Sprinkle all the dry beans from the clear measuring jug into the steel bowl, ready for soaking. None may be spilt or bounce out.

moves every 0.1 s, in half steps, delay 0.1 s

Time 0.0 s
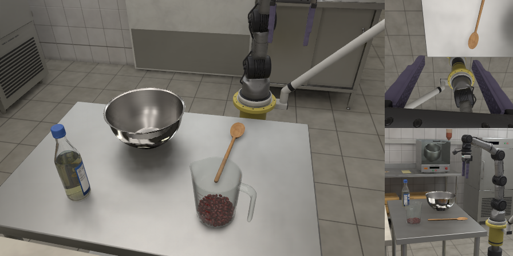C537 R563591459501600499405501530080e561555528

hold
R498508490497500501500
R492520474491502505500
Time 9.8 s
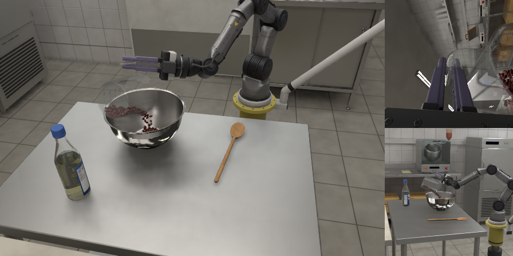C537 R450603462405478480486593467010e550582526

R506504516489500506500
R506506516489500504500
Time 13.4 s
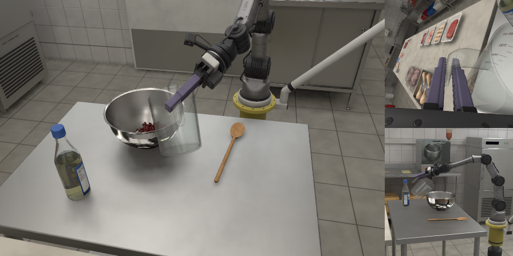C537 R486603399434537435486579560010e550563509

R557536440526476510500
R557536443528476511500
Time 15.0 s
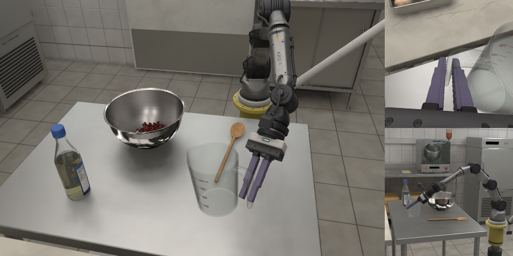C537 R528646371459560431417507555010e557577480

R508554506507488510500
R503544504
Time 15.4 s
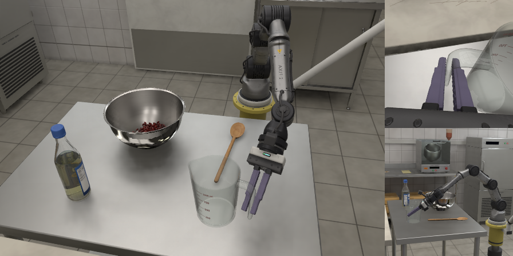C537 R529657371461561431413500549010e557581477

R500508500
hold
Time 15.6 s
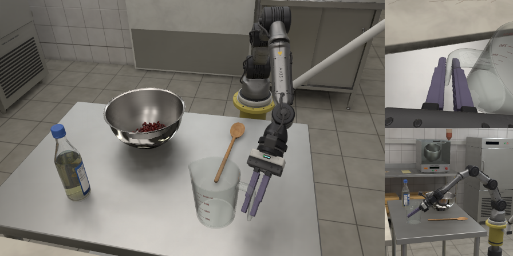C537 R529658371461560431413499549010e557582477

hold
hold
R499502502499502497521
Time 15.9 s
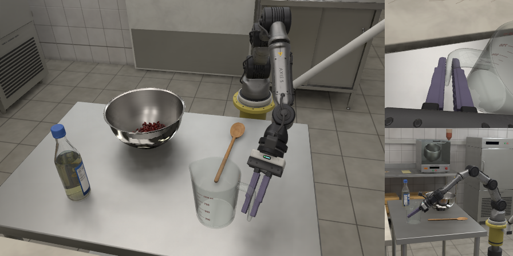C537 R529658371461561431413499549010e557582477

hold
hold
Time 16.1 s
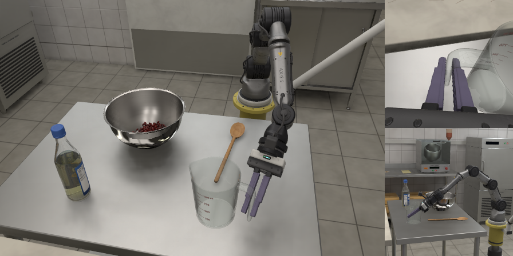C537 R529658372460561431413499549017e557582477

hold
R502496501
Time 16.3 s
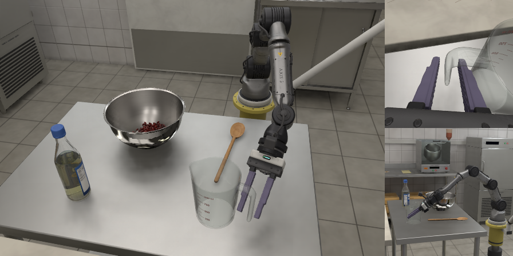C537 R529658372461561431413500549031e557582477

R508486515
R518470533
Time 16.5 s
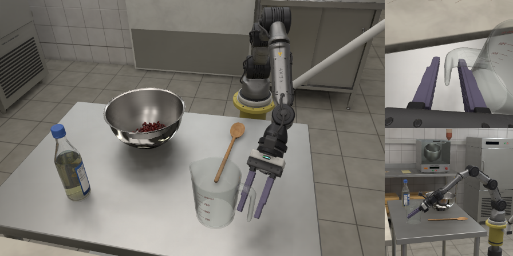C537 R529658372461561431413500550031e557582477

R529454551
R538442564500500500520
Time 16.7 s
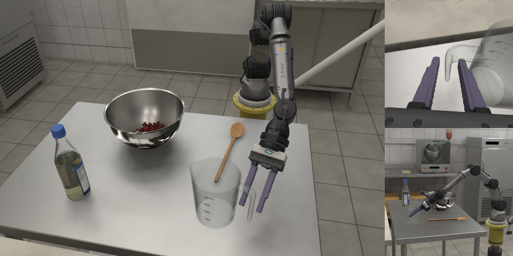C537 R531655375461561431413500549031e558579481

R538430566
R532422559502500501540
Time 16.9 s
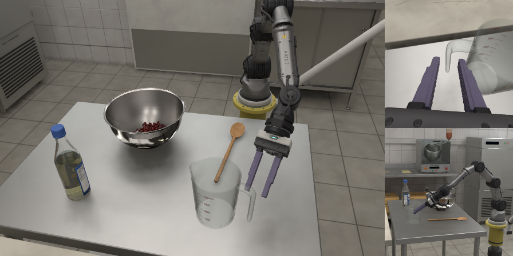C537 R535649382461560431413500549033e560573488

R525426545502500501533
R517436530
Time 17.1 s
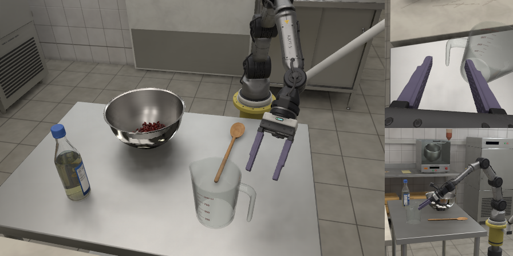C537 R540638390461560431413500549069e562565500

R508462515
hold
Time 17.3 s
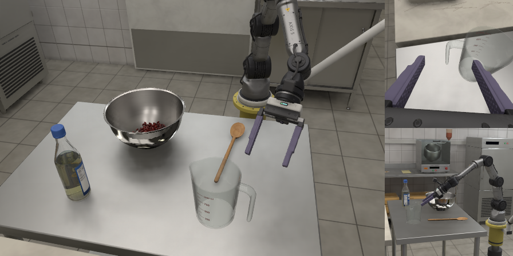C537 R541633392460560431413500549080e562564502

hold
hold
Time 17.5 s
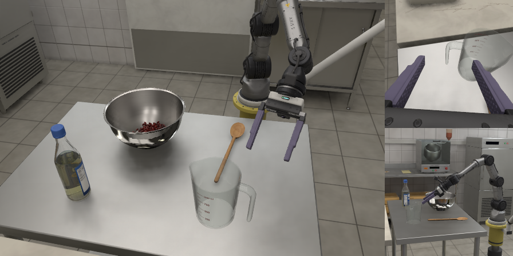C537 R541631393461561431413500549080e562563503

hold
hold
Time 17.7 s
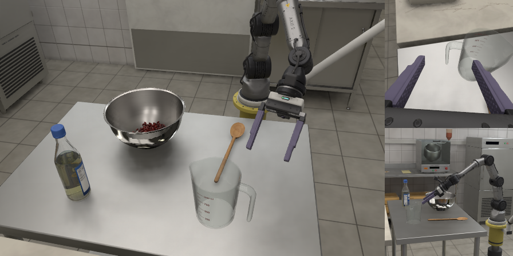C537 R541631393461561431413500549080e562563503

hold
hold
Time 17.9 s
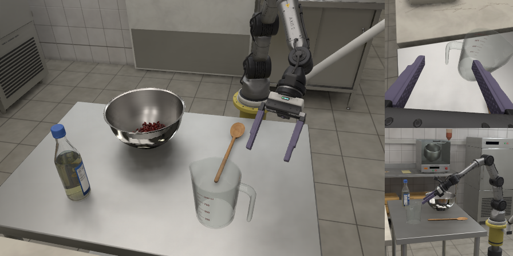C537 R541631393460561431413500549080e562563503

hold
hold
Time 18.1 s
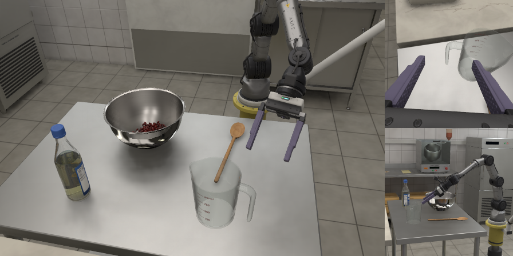C537 R541631393460561431413500549080e562563503

hold
hold
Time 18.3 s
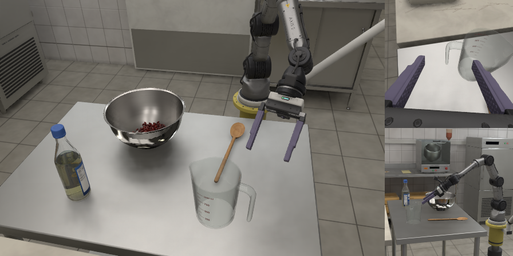C537 R541631393460561431413500549080e562563503

done
